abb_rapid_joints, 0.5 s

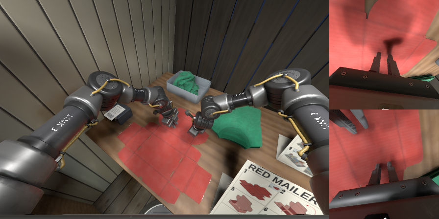R joints 88 22 -124 102 -49 -28 114, 541 -172 21, 35 4 -94, 75 -62 25, 20. L joints 86 -5 -125 64 -35 11 44, 584 -66 21, 8 -34 -94, 82 -51 26, 19. Torso joints 848. Base. Head 0 48. Camera 127 -2 663, 68 0 -74, 0 -100 0
T_ROB_R: MoveAbsJ [88.3,21.6,-124.4,102.3,-49.1,-28.0,114.1], vmax, fine, tool0;
T_ROB_R: g_MoveTo 19.6;
T_ROB_L: MoveAbsJ [85.6,-5.2,-125.2,64.0,-35.2,10.8,43.7], vmax, fine, tool0;
T_ROB_L: g_MoveTo 19.3;
Set_torso [848.1];
Set_base [0.0,0.0,0.0];
Set_head [0.0,47.6];

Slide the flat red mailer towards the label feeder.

T_ROB_R: MoveAbsJ [87.7,15.6,-124.0,102.0,-48.2,-27.8,109.8], vmax, fine, tool0;
T_ROB_R: g_MoveTo 20.3;
T_ROB_L: MoveAbsJ [86.3,5.6,-122.8,81.8,-36.4,-2.1,52.6], vmax, fine, tool0;
T_ROB_L: g_MoveTo 20.0;
